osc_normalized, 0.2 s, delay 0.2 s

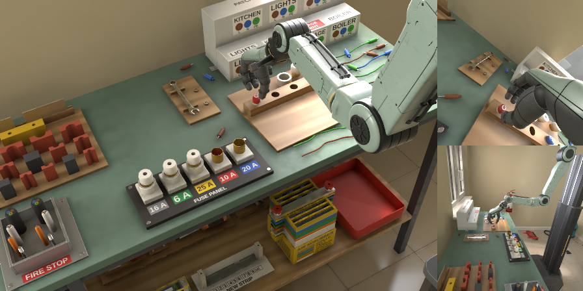R 650 -20 87, 0 0 -100, 100 1 0, 30, tips 19 31 149, 30 81 150, 8 81 150, -13 48 79. Base. Camera -283 536 975, 64 -29 -71, -47 -88 -6

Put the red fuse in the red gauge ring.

[0.000, 0.005, -0.038, 0.000, 0.000, 0.000, 0.54, 0.002, 0.028, -0.003, 0.000, -0.006, 0.000, 0.000, -0.012, -0.003, 0.000, 0.000, 0.000, 0.000, 0.000, 0.000]
